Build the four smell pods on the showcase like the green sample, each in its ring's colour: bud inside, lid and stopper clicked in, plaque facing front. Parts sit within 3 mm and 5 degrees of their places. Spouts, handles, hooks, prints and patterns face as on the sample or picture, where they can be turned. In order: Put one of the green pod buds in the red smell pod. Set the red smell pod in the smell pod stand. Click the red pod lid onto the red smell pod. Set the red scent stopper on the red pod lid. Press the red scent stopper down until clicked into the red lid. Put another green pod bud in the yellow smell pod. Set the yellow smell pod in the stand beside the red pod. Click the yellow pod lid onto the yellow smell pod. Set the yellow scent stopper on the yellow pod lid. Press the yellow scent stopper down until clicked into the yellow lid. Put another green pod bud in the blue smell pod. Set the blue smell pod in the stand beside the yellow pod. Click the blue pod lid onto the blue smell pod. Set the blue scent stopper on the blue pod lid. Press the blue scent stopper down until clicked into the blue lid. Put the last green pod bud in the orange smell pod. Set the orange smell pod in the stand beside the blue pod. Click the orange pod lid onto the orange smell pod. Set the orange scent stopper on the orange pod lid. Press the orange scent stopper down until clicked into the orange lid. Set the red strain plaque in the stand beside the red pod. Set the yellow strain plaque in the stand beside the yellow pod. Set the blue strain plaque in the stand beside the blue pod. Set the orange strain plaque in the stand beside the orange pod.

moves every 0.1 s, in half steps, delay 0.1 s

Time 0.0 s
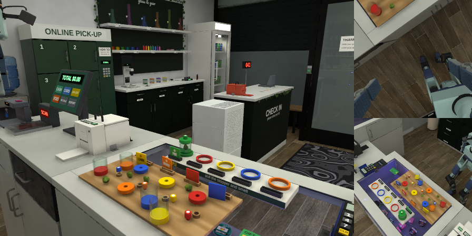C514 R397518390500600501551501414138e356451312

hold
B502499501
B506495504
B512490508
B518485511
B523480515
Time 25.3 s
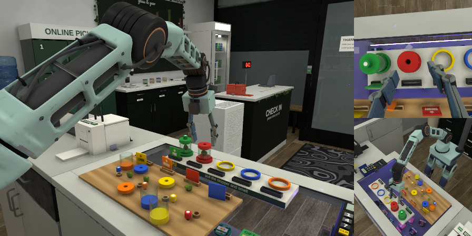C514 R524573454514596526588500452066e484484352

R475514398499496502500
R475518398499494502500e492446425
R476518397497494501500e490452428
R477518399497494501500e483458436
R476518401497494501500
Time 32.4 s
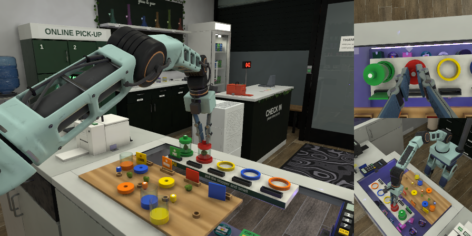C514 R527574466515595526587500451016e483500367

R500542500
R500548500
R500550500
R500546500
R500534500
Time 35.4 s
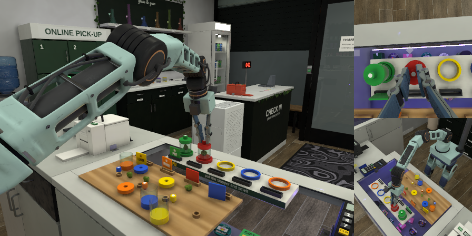C514 R526574466516595528587500451016e484500366

R502534501
R502520501
R502506501
R500496500
R500494500
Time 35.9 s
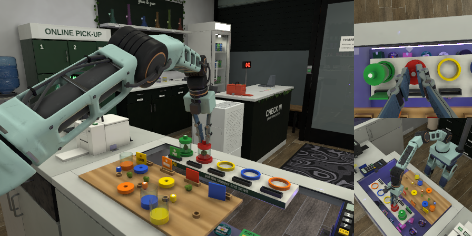C514 R526574466515596525587500451016e483500366

hold
hold
hold
R500504500
R500506500500500500513
hold
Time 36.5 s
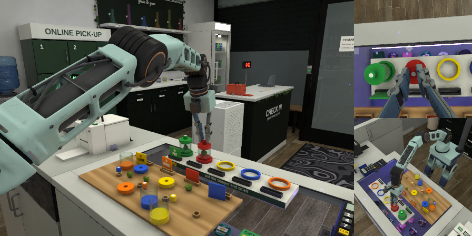C514 R526574466515596525587500451016e483500366

hold
hold
R500498500
R500490500
R502480501
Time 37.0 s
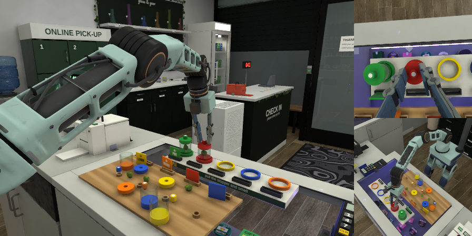C514 R526574466515596525587500451029e483500366

R504480505
R506486506
R504494505
hold
R499500502
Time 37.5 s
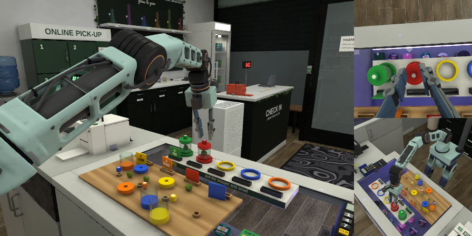C514 R527570467515596525587500451029e483502368

R501500503500500500471
hold
hold
hold
hold
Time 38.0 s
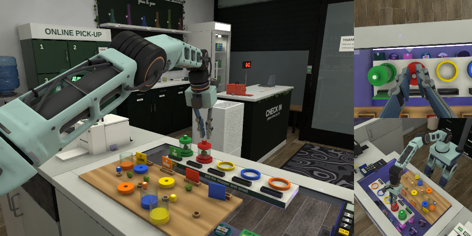C514 R527570467515596525587500451001e483502368

hold
R500502500
R498508499
R500514500
R501516498
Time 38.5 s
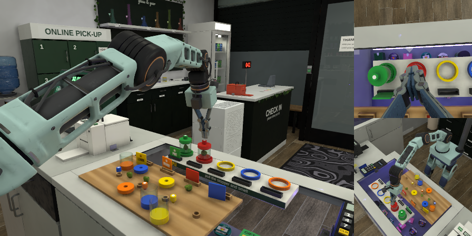C514 R527571467515596525587500451000e483502368

R501518498
R498524499
R500536500499500502500
R500546500
R498556499
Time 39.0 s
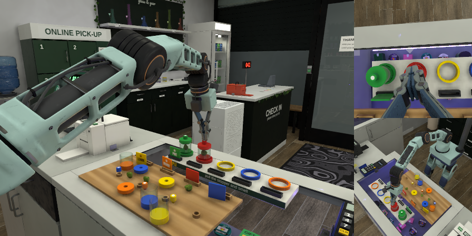C514 R527572467515595527587500451000e483502367

R498564499
R498570499
hold
hold
R500556500
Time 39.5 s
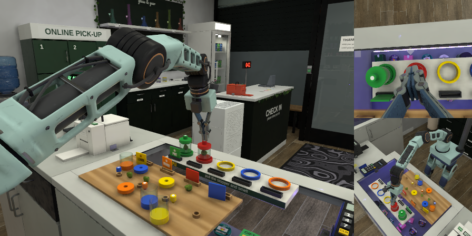C514 R527572467516595529587500451000e484501367

R500542500
R499524502
R499504502
R500492500
R500484500500500500523
